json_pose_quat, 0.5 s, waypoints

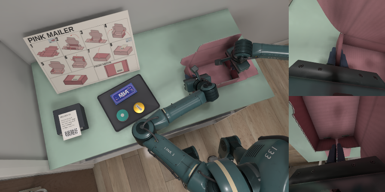R 499 -96 60, 5 -27 -96, 98 19 0, 4. L 514 116 27, 66 4 -75, 6 -100 0, 9. Base. Camera 188 422 958, 29 -7 -95, -25 -97 0
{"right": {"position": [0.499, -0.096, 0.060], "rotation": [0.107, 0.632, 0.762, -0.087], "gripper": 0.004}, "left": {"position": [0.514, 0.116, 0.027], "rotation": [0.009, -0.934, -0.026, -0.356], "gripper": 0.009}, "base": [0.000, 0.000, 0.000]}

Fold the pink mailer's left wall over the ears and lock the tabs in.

{"right": {"position": [0.499, -0.097, 0.052], "rotation": [0.103, 0.633, 0.762, -0.088], "gripper": 0.007}, "left": {"position": [0.515, 0.120, 0.013], "rotation": [0.095, -0.931, 0.007, -0.354], "gripper": 0.031}}
